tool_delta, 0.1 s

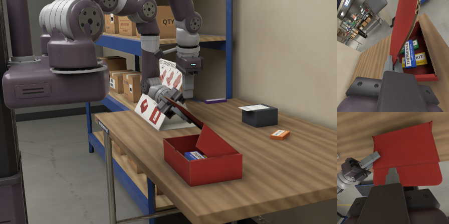R 53 249 1319, -2 99 16, 29 15 -94, 0. L 59 346 1401, 58 39 -71, -68 71 -17, 7. Base. Camera 494, -1 23 97, 100 3 0

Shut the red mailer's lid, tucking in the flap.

R489457515499499500500 L498500500501500500498 B500500500
